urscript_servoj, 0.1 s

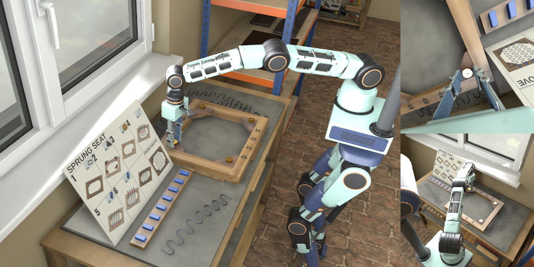R joints -31 74 -10 37 10 70 34, 646 322 83, 0 0 -100, 16 99 0, 35. Torso joints 410. Base. Camera 125 1468 1070, 27 -75 -60, -93 -38 5
servoj([-0.5403, 1.2875, -0.1784, 0.6482, 0.1775, 1.2141, 0.5905])
rq_move(190)
set_torso([0.410])
set_base([0.000, 0.000, 0.0000])

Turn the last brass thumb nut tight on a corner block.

servoj([-0.5329, 1.2906, -0.1550, 0.6413, 0.1525, 1.2174, 0.1154])
set_torso([0.412])
